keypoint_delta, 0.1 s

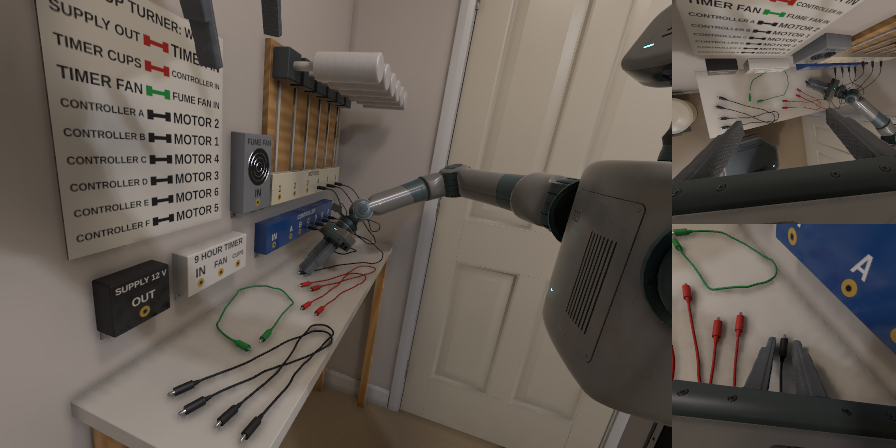R -53 384 885, -61 70 -37, -51 0 86, 26. L -123 -111 415, 0 85 52, 29 -50 81, 128. Base. Camera 403, 3 25 97, 99 -10 0

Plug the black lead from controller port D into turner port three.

R501500500488500519510500482 L500500500500500500500500500 B500500500
